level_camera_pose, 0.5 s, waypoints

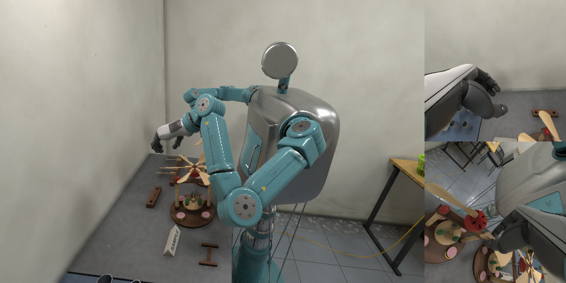R -9 500 1082, -12 97 -21, 92 3 -40, 0, tips 15 38 125, 16 58 126, 7 45 63. L -126 356 662, -16 88 44, 94 0 35, 31, tips 15 -23 125, 22 -69 125, 4 -70 125. Base. Camera 784, 3 44 90, 100 -7 0
R498625521488597479592503460000t500500500i500500500m500500500 L469589415484588544594500535031t500500500i500500500m500500500 B500500500

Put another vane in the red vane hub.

R509625518497597476599500487000t501506498i501493498m500500501 L469589416483588544594501535033t500501500i500499500 B500501500
